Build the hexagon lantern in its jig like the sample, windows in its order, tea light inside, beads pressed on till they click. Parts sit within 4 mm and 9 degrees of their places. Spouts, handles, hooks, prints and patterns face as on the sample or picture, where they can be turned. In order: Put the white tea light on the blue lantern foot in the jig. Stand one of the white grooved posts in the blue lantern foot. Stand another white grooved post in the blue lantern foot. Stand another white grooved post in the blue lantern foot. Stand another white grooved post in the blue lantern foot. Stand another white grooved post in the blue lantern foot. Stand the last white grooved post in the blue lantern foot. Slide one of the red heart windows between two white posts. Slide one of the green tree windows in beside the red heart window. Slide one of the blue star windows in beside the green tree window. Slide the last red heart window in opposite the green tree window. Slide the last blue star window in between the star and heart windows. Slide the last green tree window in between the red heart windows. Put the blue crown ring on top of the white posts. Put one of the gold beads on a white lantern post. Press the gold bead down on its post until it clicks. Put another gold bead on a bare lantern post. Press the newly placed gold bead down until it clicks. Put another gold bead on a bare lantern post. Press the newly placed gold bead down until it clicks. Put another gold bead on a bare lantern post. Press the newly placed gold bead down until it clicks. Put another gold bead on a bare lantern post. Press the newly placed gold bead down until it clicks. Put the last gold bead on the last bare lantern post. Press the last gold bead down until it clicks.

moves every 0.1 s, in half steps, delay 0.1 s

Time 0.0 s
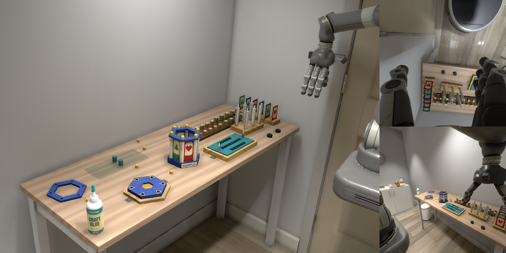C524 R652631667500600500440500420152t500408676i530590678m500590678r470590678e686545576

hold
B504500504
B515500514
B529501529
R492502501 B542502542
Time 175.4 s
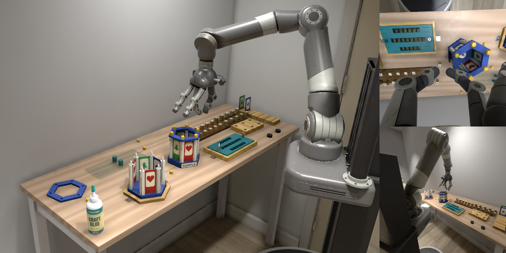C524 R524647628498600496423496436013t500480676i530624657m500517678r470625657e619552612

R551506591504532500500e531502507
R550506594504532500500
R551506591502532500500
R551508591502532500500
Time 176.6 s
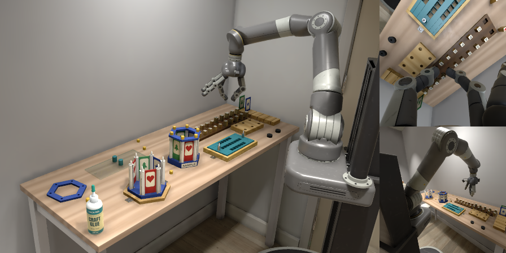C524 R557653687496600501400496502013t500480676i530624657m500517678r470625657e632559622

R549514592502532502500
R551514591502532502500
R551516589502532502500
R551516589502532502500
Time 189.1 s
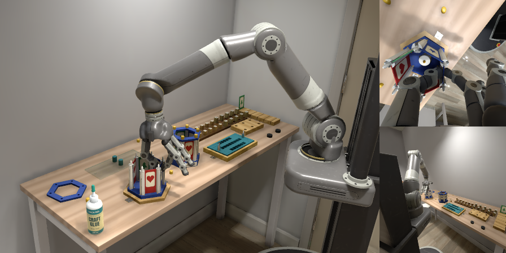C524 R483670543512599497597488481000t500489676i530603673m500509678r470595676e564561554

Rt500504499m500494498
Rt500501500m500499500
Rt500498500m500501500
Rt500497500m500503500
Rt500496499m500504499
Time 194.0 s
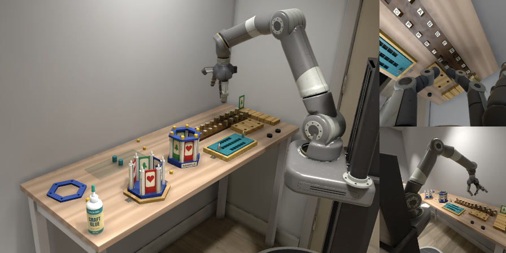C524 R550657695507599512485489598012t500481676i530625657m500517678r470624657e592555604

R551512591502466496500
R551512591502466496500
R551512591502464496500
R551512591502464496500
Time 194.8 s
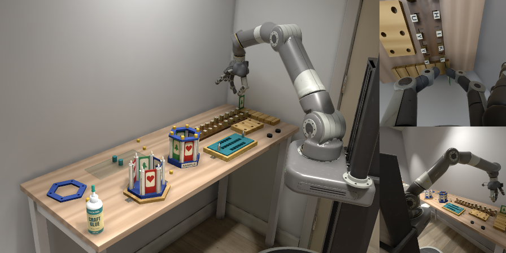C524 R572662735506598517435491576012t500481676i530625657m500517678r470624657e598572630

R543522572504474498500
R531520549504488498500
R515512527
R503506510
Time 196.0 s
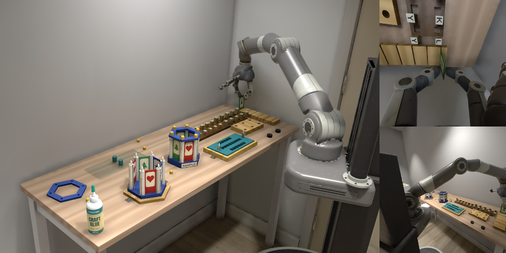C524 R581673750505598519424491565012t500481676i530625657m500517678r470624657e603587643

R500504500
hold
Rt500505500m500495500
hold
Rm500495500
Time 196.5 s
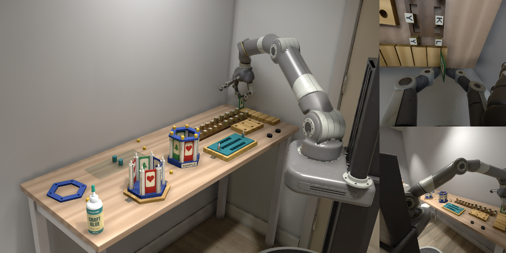C524 R581675750505598519424491565011t500482676i530625657m500516678r470624657e603587643

Rt500505500m500495500
Rt500505500m500495500
Rt500505500m500495500
Rt500501499i500499501m500497498
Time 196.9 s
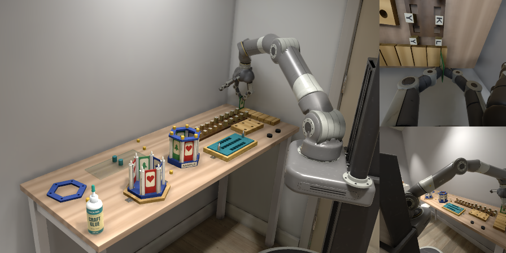C524 R581675750505598519424491565000t500487676i530625657m500510678r470624657e603587643

Rt500503498i500495505m500493496r500495505
Ri500493506r500493506
Rt500505498i500492506m500492497r500493506
Ri500493506r500492506
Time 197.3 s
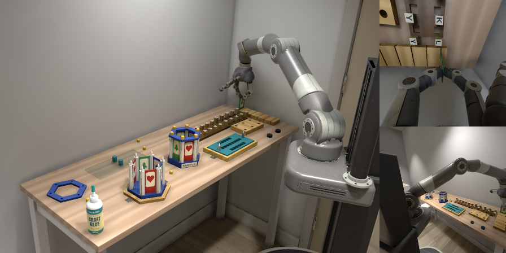C524 R581675750505598519424491565000t500488676i530620661m500509678r470621661e603587643

R500484500t500507497i500496503m500489496r500492506
R500456500i500497502r500492506
R493432493t500508497i500497502m500489495r500492505
R484422480i500496503r500493504
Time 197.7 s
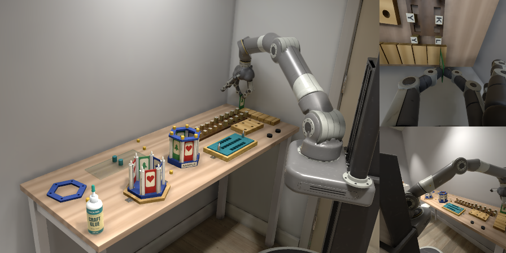C524 R581670750505598519424491565000t500488675i530611668m500508678r470611668e603586643

R470426459i500496503
R456436438498494500500t500507497i500497502r500494503
R446448425498488498500i500499500r500494503e495438446
R441460417498484498500
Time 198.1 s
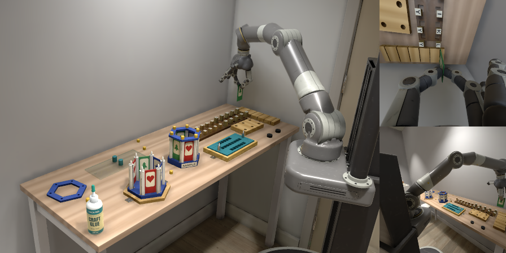C524 R575655742504598519423491563000t500488675i530607671m500509678r470604672e601575635

R443468413496482500500r500495502
R443472411496482500500
R443476411496480498500r500496502
R443480409496478498500
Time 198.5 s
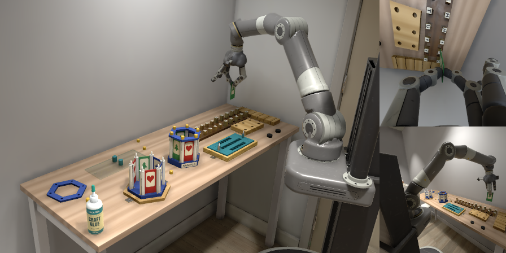C524 R562647723502598518416492553000t500488675i530602674m500509678r470597675e601562621

R445484409498478500500
R445484409498478500500
R444486407496478500500
R445488409496478500500
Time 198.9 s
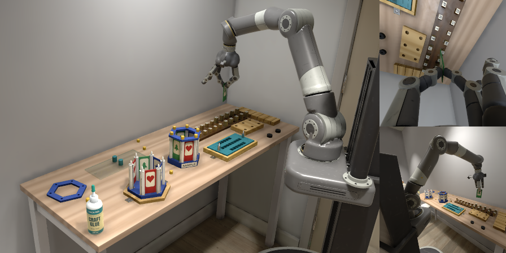C524 R550643703500598518408493538000t500488675i530601674m500509678r470595676e601554609

R447488409498478500500
R448488407498478500500
R448490405498478500500
R448490407498476500500
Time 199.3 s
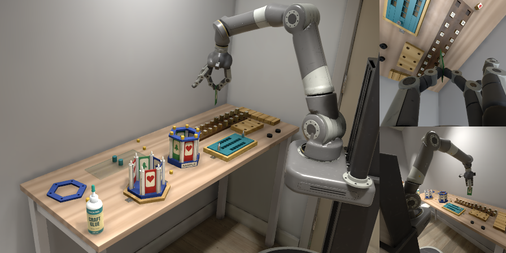C524 R538640682497599516403493522000t500488675i530601674m500509678r470595677e602548598

R448492407498476500500
R448492405500478500500
R448492405500478502500
R450492405498476502500
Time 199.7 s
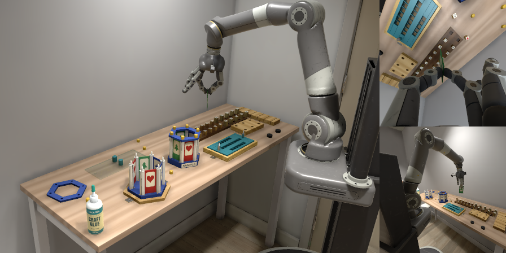C524 R526638661494599515400493504000t500488675i530601674m500509678r470595677e603545588

R450494406498476500500
R450496405500476500500
R450494405500478502500
R452494404500478502500
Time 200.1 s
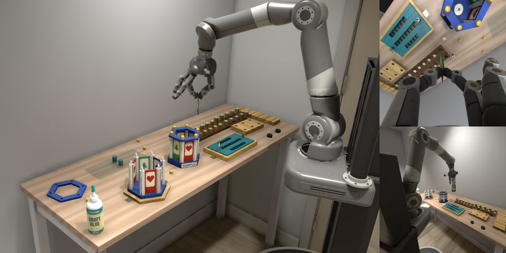C524 R515637640490599514401492486000t500488675i530601674m500509678r470595677e604543582

R452496404500476502500
R450498405500476502500
R452496402502478502500
R454498404502478502500
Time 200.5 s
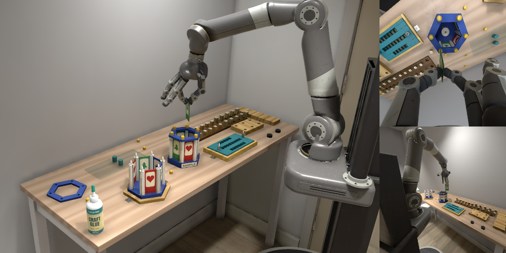C524 R503636616486598513406491466000t500488675i530601674m500509678r470595677e602542576

R454498402500478502500e486504497
R452498404500478502500
R452500406502478502500
R454500402502478502500
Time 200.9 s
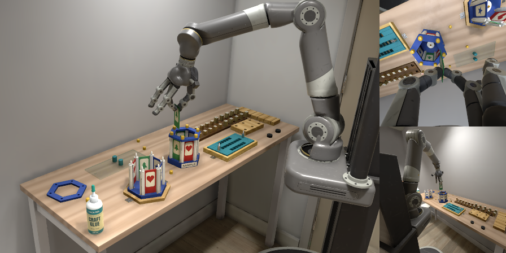C524 R494636597484598512412491453000t500488675i530601674m500509678r470595677e600543576

R454500400502478504500
R454502404502478504500
R454502404502478502500
R454504402502480502500
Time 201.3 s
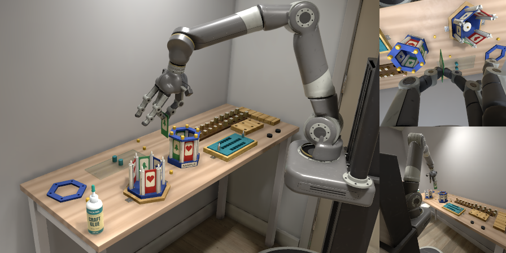C524 R483636575480597511422491439000t500488675i530601674m500509678r470595677e593545574

R454506402502480504500
R456506402502480504500
R456508404502484504500
R456510406500490502500
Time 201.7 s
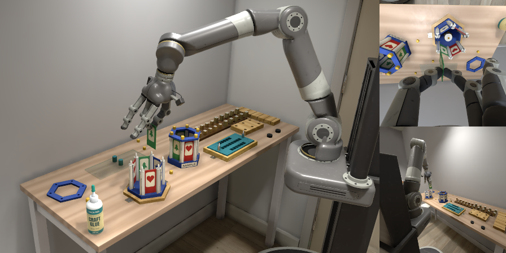C524 R473637554478597510432492427000t500488675i530601674m500509678r470595677e582549571

R464512421500494502500
R474512446
R487508469
R495504488
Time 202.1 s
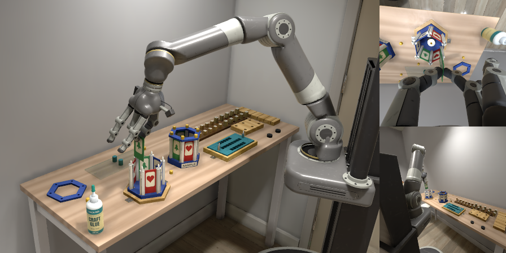C524 R465640537476597510436492424000t500488675i530601674m500509678r470595677e572555566

hold
hold
hold
R500500502496500502500
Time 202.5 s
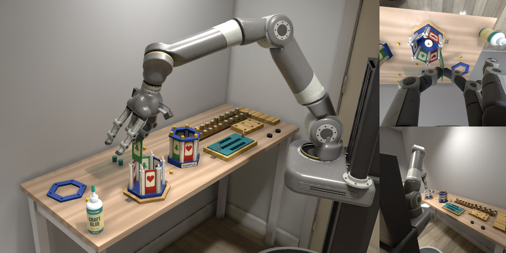C524 R465640535476597510436492424000t500488675i530601674m500509678r470595677e571555565

R500500502496500504500
R500502502
R500506500
R500514500
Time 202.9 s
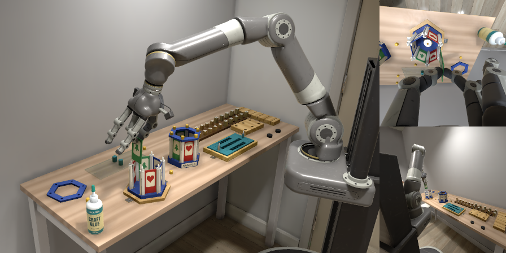C524 R465640535474596508436489424000t500488675i530601674m500509678r470595677e572554566

R500516502
R500516500
R500512500
R500508500
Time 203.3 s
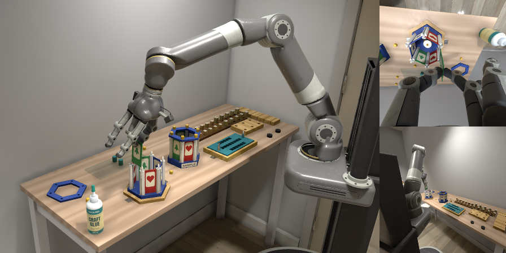C524 R465644535474596508436489424000t500488675i530601674m500509678r470595677e572555566

hold
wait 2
R500500500
R500502502
R500504502498500500500
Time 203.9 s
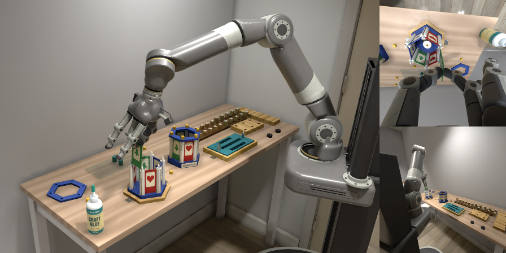C524 R465645535474596508436489424000t500488675i530601674m500509678r470595677e571555566

R500506500
R500504500498500498500
R500502500498500496500
R498502502496500496500
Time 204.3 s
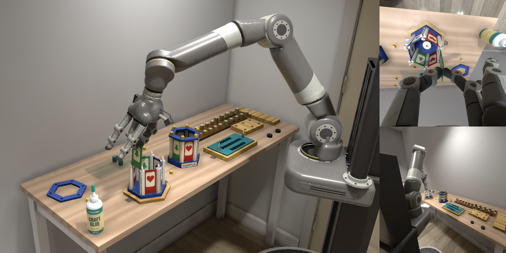C524 R465646535474596507436489424000t500488675i530601674m500509678r470595677e571555567

R496504504496500496500
R495506507495500494500
R493508507495500494500
hold
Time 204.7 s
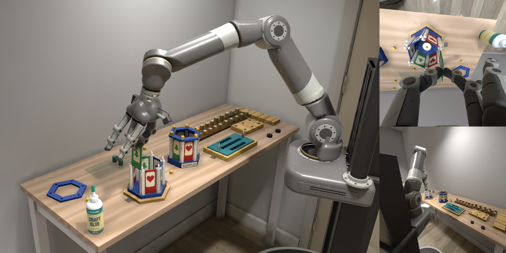C524 R464647536478597504436488424000t500488675i530601674m500509678r470595677e569557568

R498502500498500498500
hold
hold
R500520500
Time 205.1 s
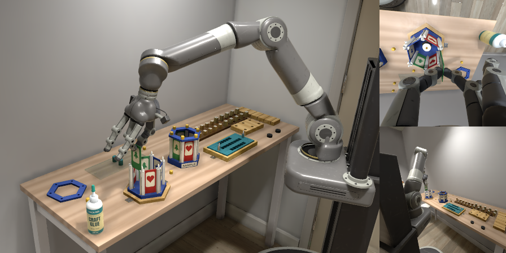C524 R463647536480598502436488424000t500488675i530601674m500509678r470595677e568558569

R502544500e489510509
R500562500
R500566502
R502564500
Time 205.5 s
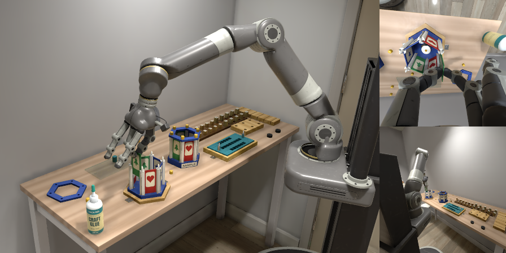C524 R463656536480598502436488424000t500488675i530601674m500509678r470595677e565560570

R502556500
R500542500
R500526500500498500500
R500512500
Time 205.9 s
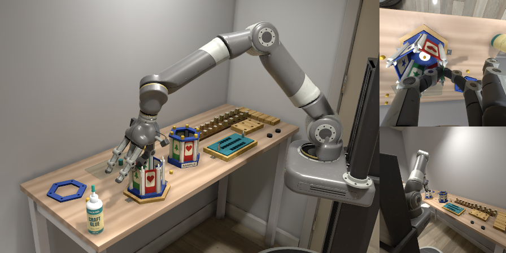C524 R463668536480598502436488424000t500488675i530601674m500509678r470595677e562563570

hold
hold
Rt500504499i500503498m500494498
Rt500499500i500501500m500499500
Rt500498500m500501500
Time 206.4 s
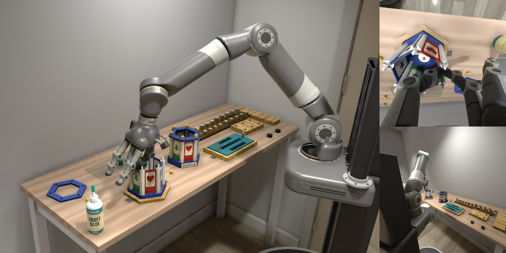C524 R463669536480598502436488424000t500488676i530601675m500509678r470595677e561563570

Rt500497500m500503500
Rt500496500m500504500
Rt500494500i500507496m500506500r500509496
Rt500496500i500513491r500517491
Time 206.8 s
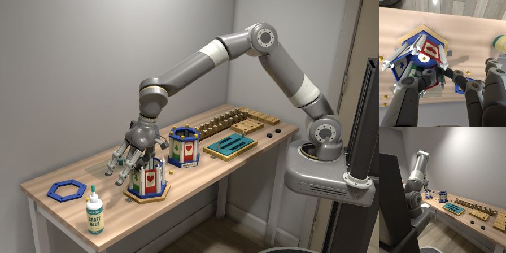C524 R463670536480598502436488424004t500485676i530602674m500512678r470595676e561563570

Rt500497500i500511492r500521487
Ri500510492m500502500r500518487
Ri500512490r500512491
Rr500508493
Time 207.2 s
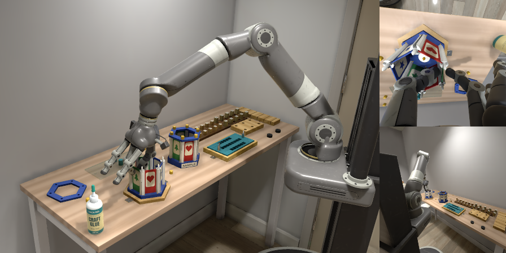C524 R463670536480598502436488424012t500481676i530617663m500517678r470619661e561563570

Ri500507494r500505496
hold
hold
R500478500i500501499
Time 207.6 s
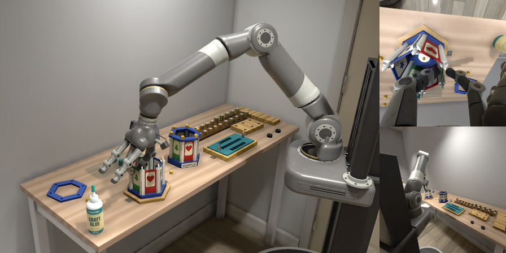C524 R463670536480598502436488424013t500481676i530624657m500517678r470625657e561563570

R500456500
R502432500
R502422500
R500430500
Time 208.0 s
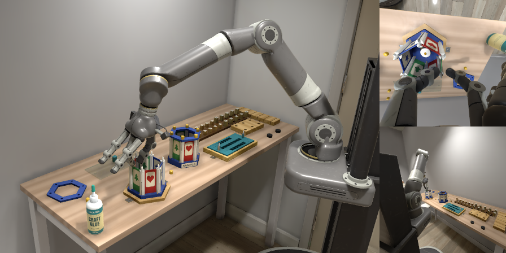C524 R463659536479598502436488424013t500481676i530624657m500517678r470624657e564561570

R500452500
R498478500
hold
hold
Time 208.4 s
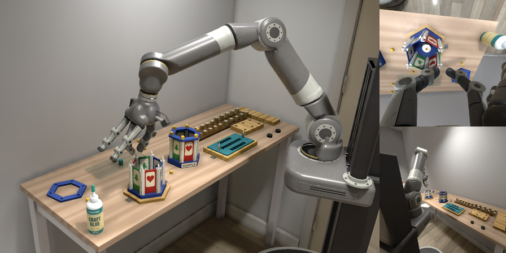C524 R463650536480598502436488424013t500481676i530624657m500517678r470624657e567558569

hold
hold
B500500504
B500500512
B500500522
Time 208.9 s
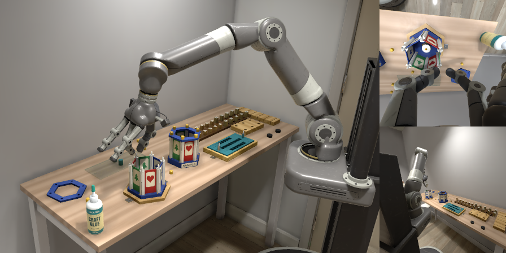C524 R463650535480598502437488423013t500481676i530624657m500517678r470624657e567559569

R502500498 B500500531
B500500539
B500500546
R500498498 B500500553
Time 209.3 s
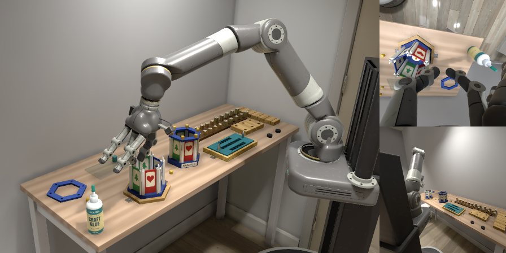C524 R467650517480598500445488417013t500481676i530624657m500517678r470624657e566559563

B500500559
R502500498 B500500565
B500500570
B500500574
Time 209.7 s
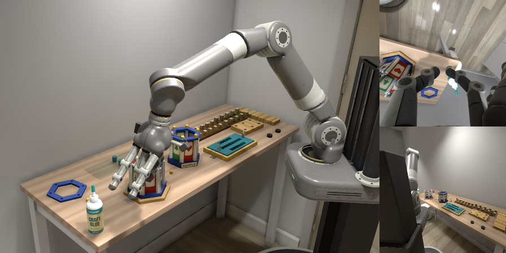C524 R480650480480598495464488407013t500481676i530624657m500517678r470624657e567559545

B500500577
B500500580
B500500581
B500500581
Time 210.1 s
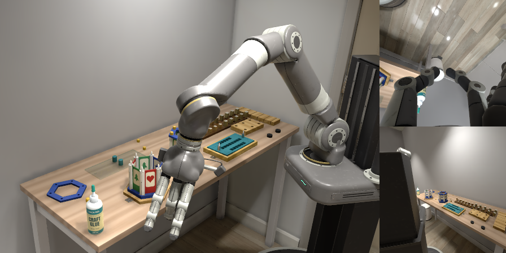C524 R500650448482598491484489402013t500481676i530624657m500517678r470624657e571559532

R500500500 B500500580
B500500578
B500500575
B500500572
